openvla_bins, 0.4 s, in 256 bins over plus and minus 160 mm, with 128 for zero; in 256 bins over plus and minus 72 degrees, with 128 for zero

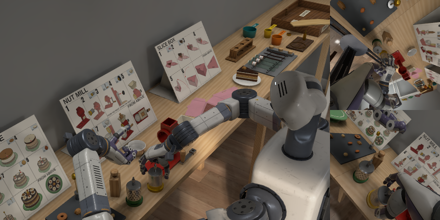R -36 231 1541, 0 84 55, -93 -20 30, 72, tips 15 3 124, 24 90 125, 6 90 125, -10 40 66, -22 39 59. L -117 100 1383, 58 -44 68, -13 -88 -46, 78, tips 15 0 124, 23 -93 125, 6 -94 125, -10 -40 66, -21 -39 59. Base. Camera 1956, 1 -84 -55

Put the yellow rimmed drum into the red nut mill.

128 129 129 128 128 128 168 128 133 128 128 123 128 128 123 128 128 128 128 128 128 128 128 128 128 128 128 128 209 128 128 128 128 128 128 128 128 128 128 128 128 128 128 128 128 128 128
